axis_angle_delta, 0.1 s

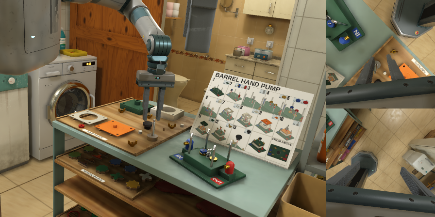R 435 -289 496, 0 0 -100, 0 -100 0, 128. L 363 381 130, 0 0 -100, -94 -33 0, 38. Camera 411 -687 530, -1 95 -32, 99 5 11

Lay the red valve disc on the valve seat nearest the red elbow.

right position: 0.0 0.0 0.0; rotation: 0.39 -0.24 -0.89 0.1
left position: -7.0 2.5 -1.7; rotation: 0.00 0.01 -1.00 8.0
